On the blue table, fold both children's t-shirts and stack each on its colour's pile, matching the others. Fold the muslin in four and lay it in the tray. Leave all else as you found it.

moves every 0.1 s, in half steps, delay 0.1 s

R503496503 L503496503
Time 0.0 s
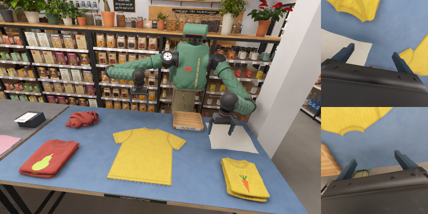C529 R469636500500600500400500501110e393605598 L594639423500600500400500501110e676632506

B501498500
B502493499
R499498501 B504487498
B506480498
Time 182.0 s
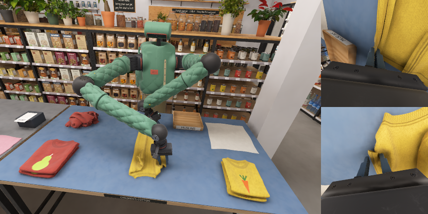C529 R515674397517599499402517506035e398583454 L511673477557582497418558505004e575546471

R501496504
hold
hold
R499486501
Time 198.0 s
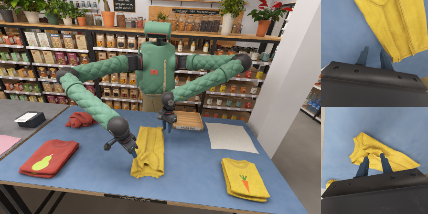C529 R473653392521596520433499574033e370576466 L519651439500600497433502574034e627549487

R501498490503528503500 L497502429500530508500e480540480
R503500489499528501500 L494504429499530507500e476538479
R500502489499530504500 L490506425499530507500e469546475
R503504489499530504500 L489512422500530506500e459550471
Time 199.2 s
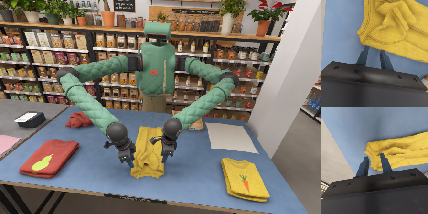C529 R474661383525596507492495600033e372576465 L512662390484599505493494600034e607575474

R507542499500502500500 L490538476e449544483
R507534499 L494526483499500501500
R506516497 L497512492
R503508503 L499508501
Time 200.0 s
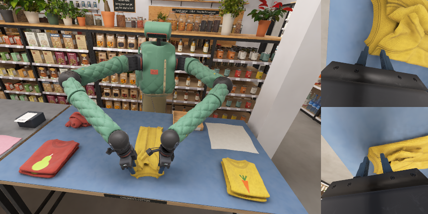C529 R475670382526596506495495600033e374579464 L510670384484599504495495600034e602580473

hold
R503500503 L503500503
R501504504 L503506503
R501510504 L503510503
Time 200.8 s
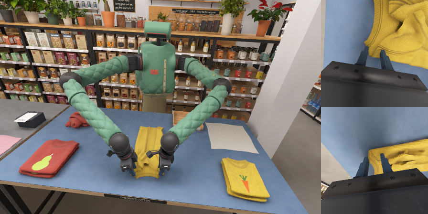C529 R476675382526596507495495600033e375582464 L510675384484599504495495600034e601583473

R503512503 L503514503
R501510501 L503512503
R501508501 L503508503
hold
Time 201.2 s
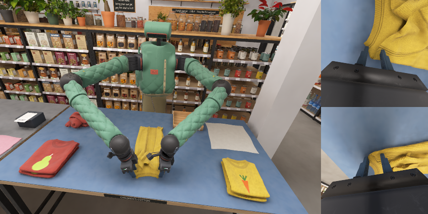C529 R476677382526596507495495600033e375583463 L510677384484599505494495600034e601585473

hold
hold
hold
R503502506499500501495 L501502504499500499494
R501502507499500501490 L501502507499500499490
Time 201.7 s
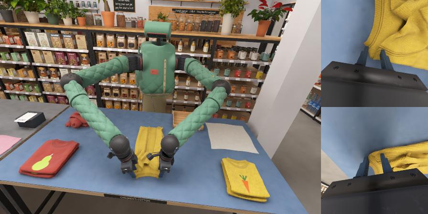C529 R476677382526596507495495600033e376583463 L510677384484599505494494600034e601585472

R500502508 L501502510
R500502508500500500494 L501502507499500501493e489512497
R501502510 L500502508e489510497
R501502510500500500495 L500504508500500500495
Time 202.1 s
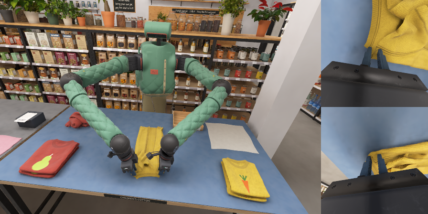C529 R476677383526596507495495600017e375583464 L510677385484599504494495600017e601584473

R501502510 L501504510
R501502510500500500494 L501504510500500500494
R500502514500500500494 L502504513500500500494
R499502516 L502504516
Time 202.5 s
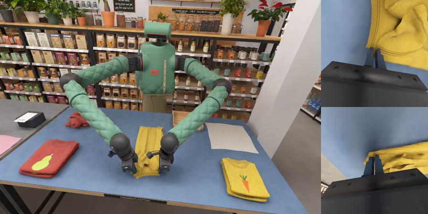C529 R476677384526596507495495600004e374583464 L510677386484599504494495600007e602584473

L500504514
R501502507
hold
hold
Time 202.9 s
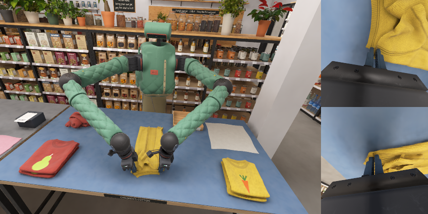C529 R476677386526596506495495600004e373583465 L510677388484599504494495600007e603584473

hold
R503498494e524504487 L500500494
R501494482 L501494482
R500488469499500501495 L500488469
R501482462 L500484460
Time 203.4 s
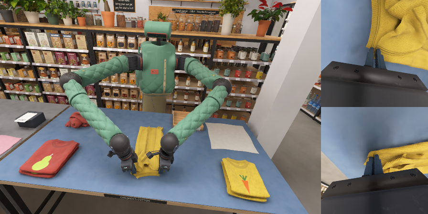C529 R476676382526596507495495600003e375582463 L510676384484599505494494600007e600584472

R502474458 L501474456
R501474459 L501474456
R500474458 L501474456
R500476460 L498476459e433514485
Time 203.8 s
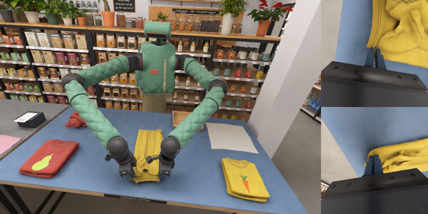C529 R475672372525596506495495600002e380582461 L510672373484599505494494600007e593585470

R501480467 L500480466
R500484477 L501484476
R501486487 L503488489
hold
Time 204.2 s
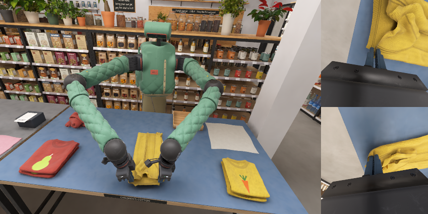C529 R475669366526596506495495600002e383582459 L510669367484599505494494600007e588584469

hold
hold
L500498503
hold
R501498501
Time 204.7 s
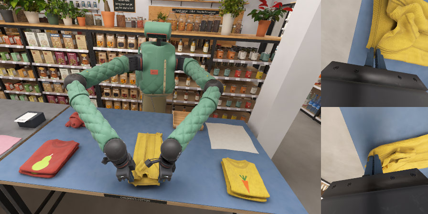C529 R476669366525597506495495600002e384582459 L510669367484599505494494600007e587584469

hold
R500496503
R500496503
hold
hold
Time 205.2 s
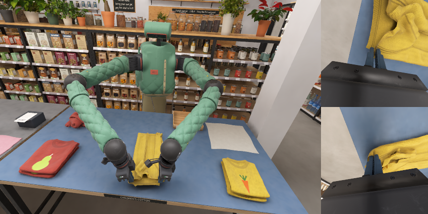C529 R475669366525597506495495600002e384582459 L510669367484599505494494600007e587584469

hold
R501490501 L503490503497500500500
R501482504497500500500 L501482504
R501476504494500500500 L501476504494502500500
R500474506 L503474506
R501474507496502499500 L503474506494500500500
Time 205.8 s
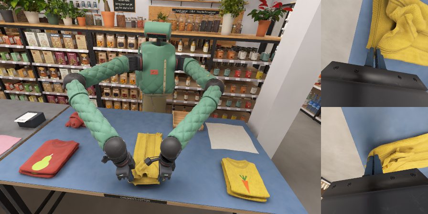C529 R475666366525597504495497600002e382580460 L510666368484599502495497600007e590582469

R501472510494502500500e507492496 L501472507494500500500
R502470513494500500500 L502470513494500500500
R502466516494500500500 L502466516494500500500
R502466521492500500500 L503466520494500500500
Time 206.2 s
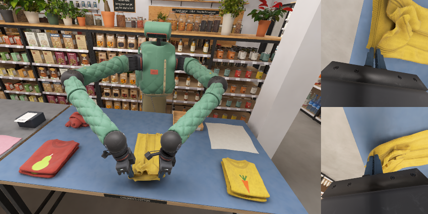C529 R475661368526597501495501600002e380576461 L510661369484599498495501600007e593578470

R500460523492502500500 L502462524492502500500e509482503
R502458530492502500500 L502458533492502500500
R502458538492500500500 L502456538490502501500
R502458547489500500500 L503458545489500500500
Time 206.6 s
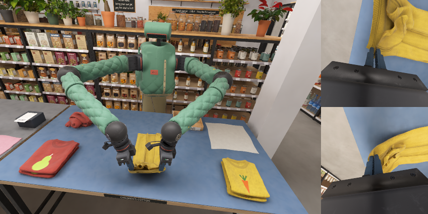C529 R475653373526596494496507600002e372571466 L510653375484598492496507600006e603569473

R503458557489502500500e475480517 L503458554489500500500e533476512
R502460566489502500500e470478521 L501460565489502500500e535472515
R502462572489502500500 L502464572489502500500e540474519
R503470582489502500500 L503470582489502500500e541476521
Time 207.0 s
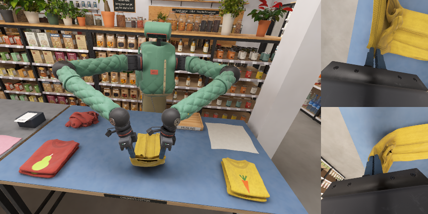C529 R476645386526595485497516599002e362565472 L510645387484597483497517599006e614560478

R504476590486500500500 L504474588486502500500e540474522
R502482595486500500500 L504482593486502500500e536478521
R502492600486502500500 L502490598487502499500e537482522
R504498602486502500500 L502498600486502500500e536490521
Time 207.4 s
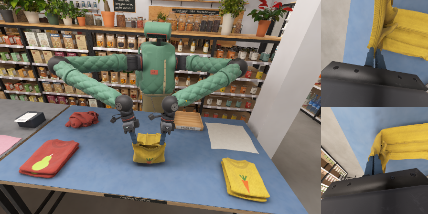C529 R476640405526593475498527596002e352562481 L510640406484595473498527596006e624552485

R504504596489502500500 L502506595489502500500e528496517
R503504559494500500500 L502504558494500500500e513500507
L502500518
R500500500500500500500 L501500501
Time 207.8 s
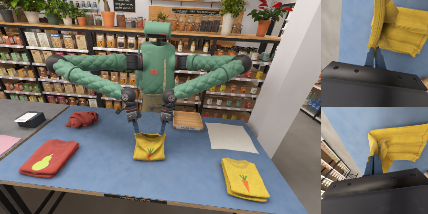C529 R476641421526591468499534594002e348563484 L510641421484593466499534594006e629550488

R501500499
hold
hold
R501494504
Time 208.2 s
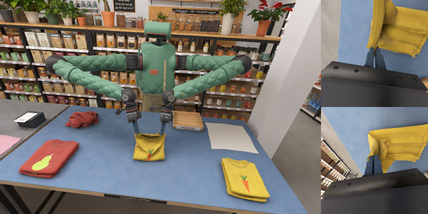C529 R476642420526591468499533594002e348563485 L510641421484593467499533594006e629550488

R501494504 L503496503
R501494504 L503496503
hold
hold
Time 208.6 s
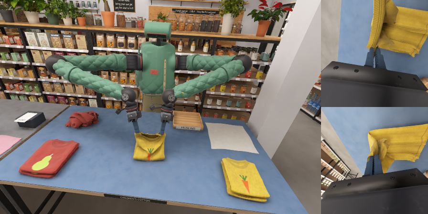C529 R476641421526591468499533594002e348563485 L510641421484593467499533594006e629550488

hold
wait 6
R502508541493500501500 L502508541494502500500
R502520578487502502500 L503520576489502500500
R504526588486502500500 L502526586486502500500
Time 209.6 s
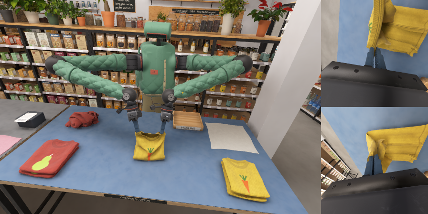C529 R476643426525590465499536593002e347564485 L510643426484592465500536593006e630550489

R505530581487500499500e490526507 L502530578486500500500e508524500
R503538568487500499500e496526501 L502538566487500502500e503528497
R502540558489502500500 L502542558489502500500
R502542549490502501500 L502542549490502499500
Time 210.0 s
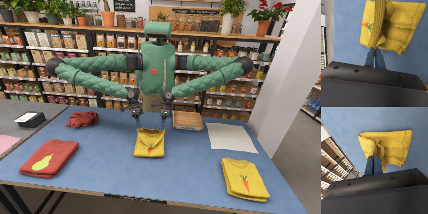C529 R476650442525586456500545589002e343569488 L510650442484588455500545589006e634553490

R503538540492500500500 L502536541490502499500
R503536534490500499500 L503536534492500500500
R502534530490502499500 L503534528492500500500
R502532521492502500500 L500532523492502500500
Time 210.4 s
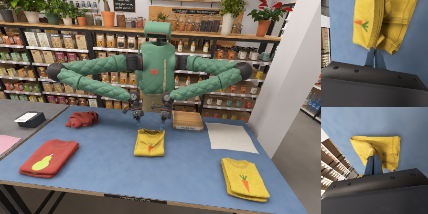C529 R476659450525583450501552586002e343576488 L511659450484585450501551586006e635561489

R502528516493500501500e510518490 L502528516492502500500
R502526513493500501500 L502526513494500500500
R501522510494500500500 L501524510494500500500e497524494
R501520507496502499500 L501520507e491520494
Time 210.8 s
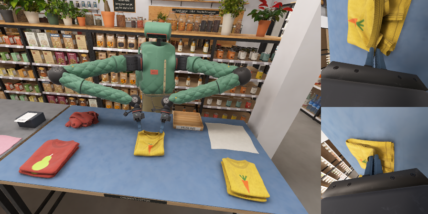C529 R477666453525580446501556583002e344582487 L510666453483582445501556583006e635569489

R500518506494502500500 L500518506496500501500e496520496
R500516503 L501516504494500500500e500522497
R501512501497500500500 L503514503
R503506503497500500500
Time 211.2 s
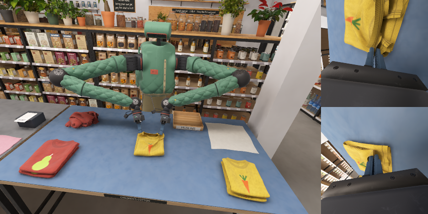C529 R476671454525578443502558581002e344586487 L511670454483580442502559581006e634574488

hold
L500498503
hold
R501498501
hold
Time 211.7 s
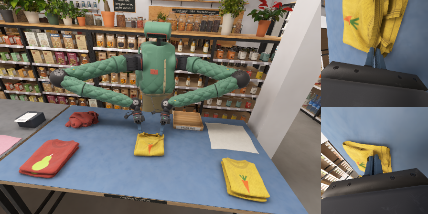C529 R476671454525578442502559581002e345586487 L510671454483580442502559581006e634574488

R501500501 L501498501
R501500499 L501500499
hold
R501498501 L501498501
hold
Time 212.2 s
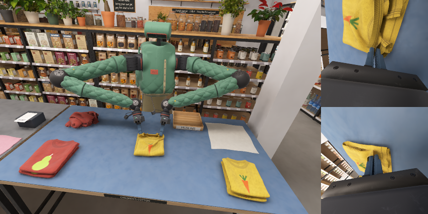C529 R476671453525578443502559581002e345586487 L510671453483580442502559581006e634574488

hold
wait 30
R501496507 L503498508496500501500
R502496516497500500500 L503498514493500501500
R502496518 L503498517492500500500
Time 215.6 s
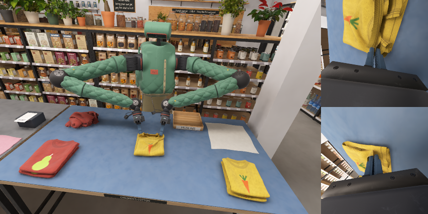C529 R476671455525578442502559580002e345587487 L511671455483579441501560580006e634576488

R503496517497500500510 L500498514493500499509
R503498511 L500498508
R501500507499500501515 L500498503500500500516
R500500506 L503496500
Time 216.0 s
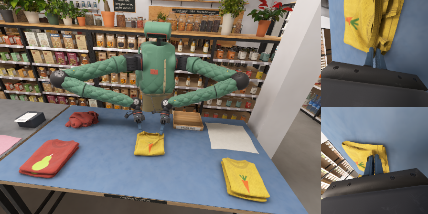C529 R477671457524577441502560580017e345588487 L511671456483577438502563578022e634577488

R503500506500500500500
L501496501
R501496504 L501496504
R502496516 L502496516
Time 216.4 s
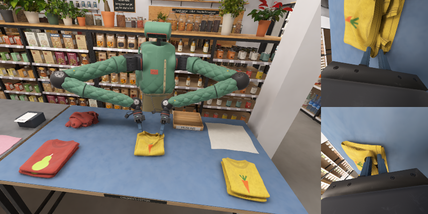C529 R477672457524577441502560580017e345588487 L511671456483577438502563578022e634577488

R503498528 L503498531
R505498541e506506494 L505498547e501508501
R503498545e507502493 L505498552e501506499
R503494534508500500500e501498499 L503494537507500501500
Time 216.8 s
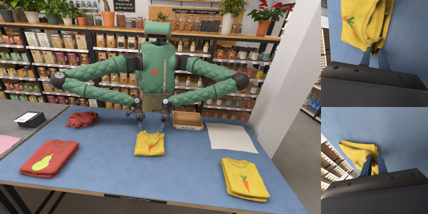C529 R477671465525577441502560580017e345589487 L511671464483577438502563578022e635578488

R503492517517500500500e497486500 L502492518517500500500
R503484508520500500500e497476500 L501486507521500498500
R501476507520500500500e497468500 L501478504523500500500
R501468507520500500500 L501468507523500500500
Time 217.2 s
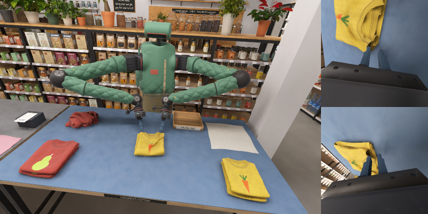C529 R477669467525584452502549587017e344585487 L511668467483585450502551586022e635572489

R503462508520500500500 L503460508523500500500
R501454507520500500500 L501452507523500500500
R501452507520500500500 L501452507523500500500
R503460506516500498500e499466501 L500460506517500500500e500478506
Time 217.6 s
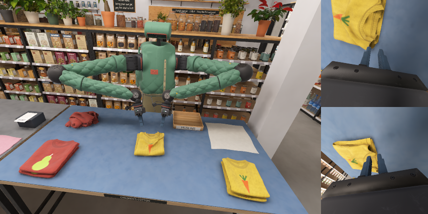C529 R477660468525590465502536593017e342578489 L511660468484592465502536593022e637561491

R503472503511500500500 L501470504511500500500e499472504
R501484501
L500494503
hold
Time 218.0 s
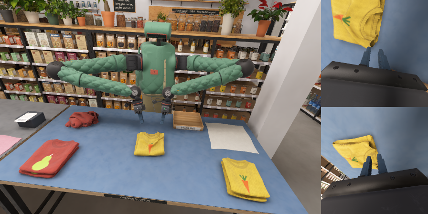C529 R477657468525592470502531595017e342574489 L511656468484594470502531595022e637557492

hold
L503498503
hold
R501498504 L503498503
L503498503
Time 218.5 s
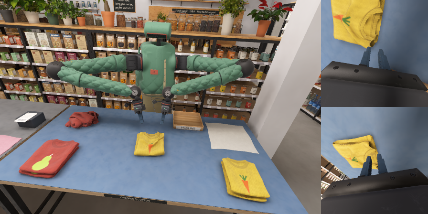C529 R477657468525592469502531595017e342574489 L511656468484594470502531595022e637557492

hold
hold
R501498493 L501498493503500500500
R498498482503498500506 L498498482506500500505
